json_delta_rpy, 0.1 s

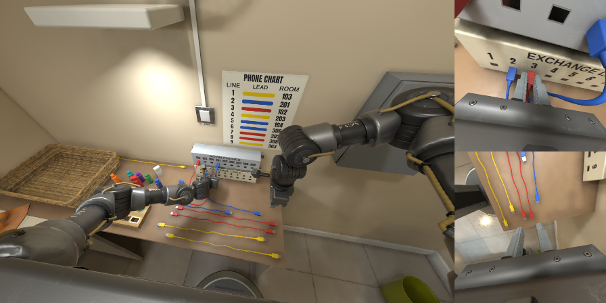R 420 -128 1025, 0 0 -100, 100 -5 0, 26. L 623 158 846, 77 -4 -63, -5 -100 1, 14. Base. Camera 131 9 1571, 69 9 -72, 12 -99 0

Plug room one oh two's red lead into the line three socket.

{"left": {"rotation": {"roll": -0.1, "pitch": 0.0, "yaw": 0.2}, "grip": 0.22}, "base": {"forward": -0.2, "left": 0.0, "turn_left": 0.0}}
